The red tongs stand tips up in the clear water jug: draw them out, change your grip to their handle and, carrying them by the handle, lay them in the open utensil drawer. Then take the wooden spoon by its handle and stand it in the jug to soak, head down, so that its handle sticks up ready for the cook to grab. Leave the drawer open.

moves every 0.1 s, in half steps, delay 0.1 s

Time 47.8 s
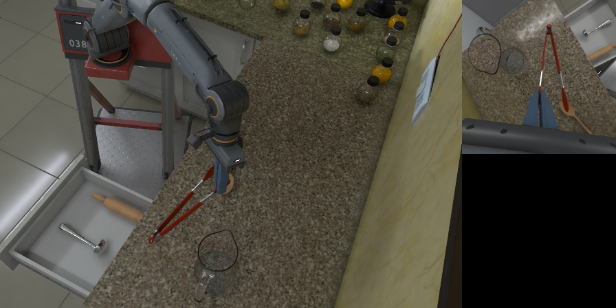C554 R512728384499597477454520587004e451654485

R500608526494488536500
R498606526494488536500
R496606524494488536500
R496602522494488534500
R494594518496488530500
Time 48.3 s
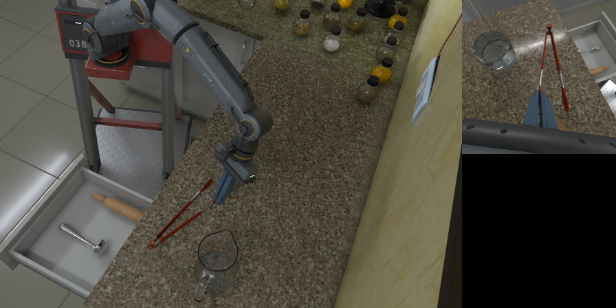C554 R512757390471591470440507580004e462661485

R494572512498492522500
R496550508498496514540
R498522504498498506540
R500506500500498502540
R500498500500500500540
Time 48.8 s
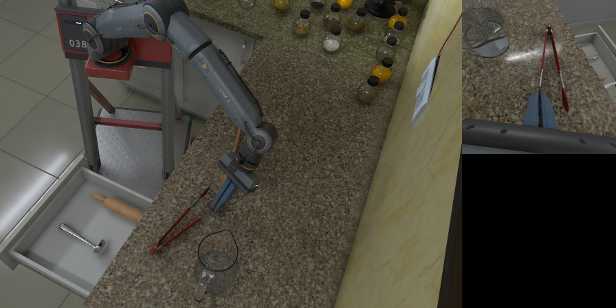C554 R511771392460585466435500576014e470669484

R500502500500500500532
hold
hold
hold
hold
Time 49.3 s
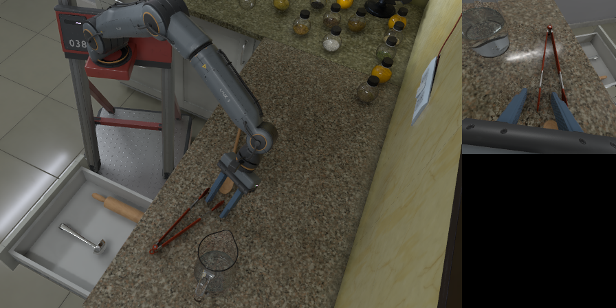C554 R511771392460585466435500576057e470669484

hold
R496486498504500496500
R490474494508498492500
R476464486514496484500
R464468478518496480500
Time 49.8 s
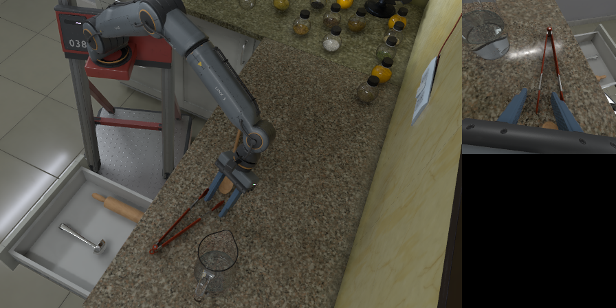C554 R510767392464588469434500575057e468667484

R452474470522496476500
R446484466524494476500
R440490462524494476500
R438496462522494476500
R438502462522494476500
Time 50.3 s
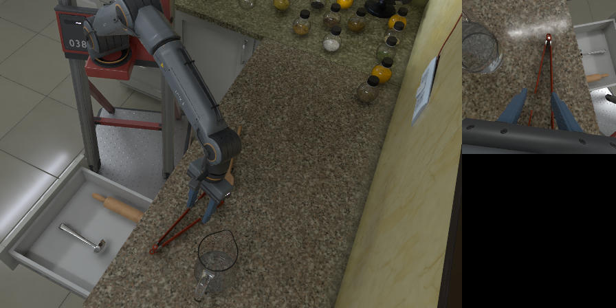C554 R497762383484598486431499572057e454662478

R442502464520494478500
R454504472516496482500
R468502482510498488500
R484502490
R496500496
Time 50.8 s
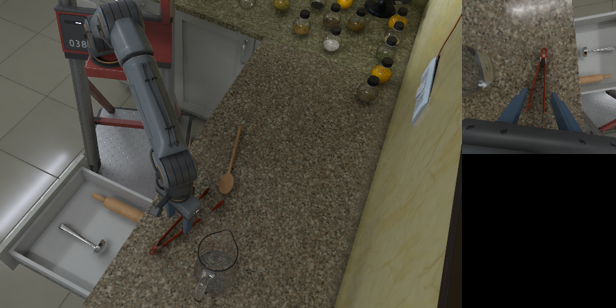C554 R485763376500600500428500569057e443665469

R500498500500500500500
hold
R500502500
R502520500
R504538502
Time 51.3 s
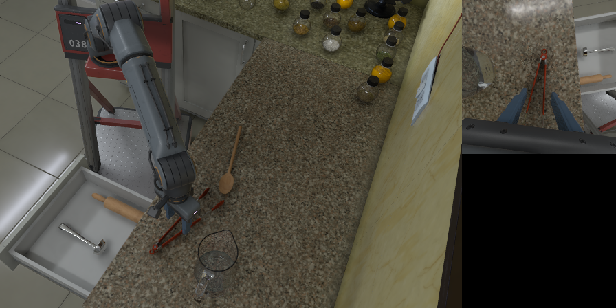C554 R485763375500600500428500569057e443665468

R504548502
R504542502
R502528500
hold
hold
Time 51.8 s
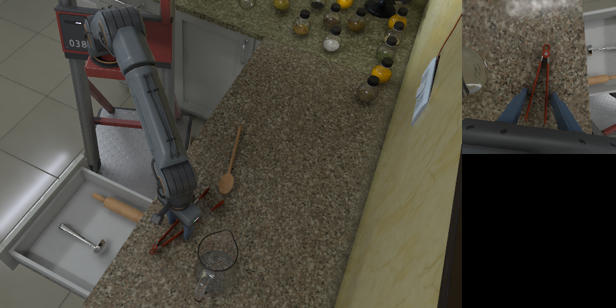C554 R485773375500600500428500569057e444668466

R500498500500500500460
R500498500500500500460
R500500500500500500460
hold
R500500500500500500460
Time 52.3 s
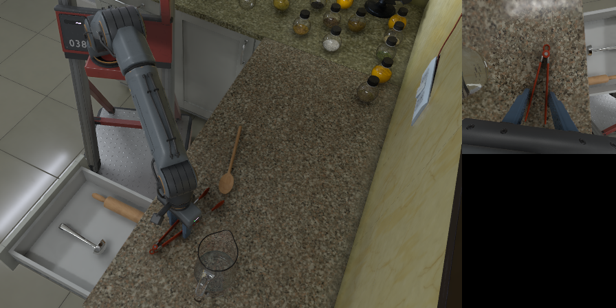C554 R485773375500600500428500569037e444668466

R500500500500500500490
R500500500500500500491
R500500500500500500491
R500500500500500500494
R500500500500500500494
